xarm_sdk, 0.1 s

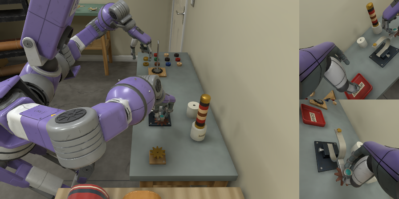R 522 -35 97, 1 1 -100, 67 75 1, 18, tips 15 30 124, 24 63 125, 6 63 125, -10 43 56. L 442 235 222, 0 0 -100, -97 26 0, 38, tips 15 -10 125, 15 -83 125, 6 -43 75, -10 -40 66. Base. Camera 450 -661 629, 3 81 -59, 100 -2 2
right.set_servo_cartesian([522.1, -35.1, 97.5, 179.5, 0.0, 138.2])
right.set_gripper_position(161)
right.move_thumb(15.0, 29.6, 124.0)
right.move_index(23.6, 62.6, 124.9)
right.move_middle(5.9, 63.1, 124.7)
right.move_ring(-10.0, 43.1, 55.8)
left.set_servo_cartesian([441.8, 235.0, 222.1, -180.0, 0.1, -104.9])
left.set_gripper_position(337)
left.move_thumb(15.3, -10.2, 124.6)
left.move_index(15.2, -83.0, 125.5)
left.move_middle(6.0, -43.5, 74.6)
left.move_ring(-10.2, -40.0, 66.1)
base.move(0.0, 0.0, 0.0)

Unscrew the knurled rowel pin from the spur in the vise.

right.set_servo_cartesian([522.7, -34.0, 97.5, 179.9, -0.3, 136.2])
right.set_gripper_position(173)
right.move_thumb(15.0, 28.6, 124.0)
right.move_index(23.4, 63.6, 124.8)
right.move_middle(5.9, 64.0, 124.6)
right.move_ring(-10.0, 41.6, 56.3)
left.set_servo_cartesian([442.0, 234.9, 222.0, -180.0, 0.1, -104.9])
left.set_gripper_position(339)
left.move_thumb(15.4, -10.0, 124.6)
left.move_index(15.2, -83.2, 125.5)
left.move_middle(6.0, -43.5, 74.2)
left.move_ring(-10.2, -40.0, 65.4)
base.move(-0.1, 0.1, 0.0)
